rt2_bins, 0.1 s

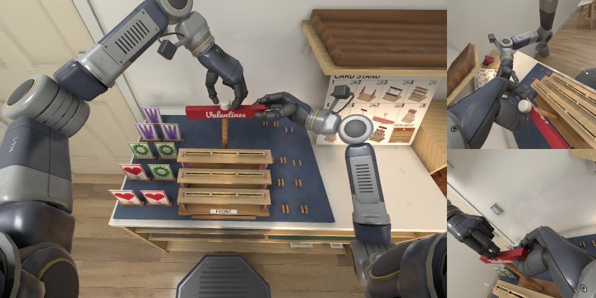R 508 -98 306, -2 97 -26, 100 2 -1, 18, tips 15 31 124, 21 63 126, 4 64 125, -12 64 122, -27 66 109. L 507 -4 338, 1 1 -100, 27 96 1, 33, tips 16 -23 124, 24 -70 125, 6 -71 126, -10 -42 57, -22 -41 51. Base. Head 0 54. Camera 107 0 682, 58 0 -82, 0 -100 0

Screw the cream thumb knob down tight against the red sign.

0 128 128 128 128 128 128 208 128 128 128 128 128 128 128 128 128 128 128 128 128 128 128 128 128 128 127 129 167 160 128 128 128 128 128 128 128 128 128 128 129 131 127 127 127 128 128 128 128 128
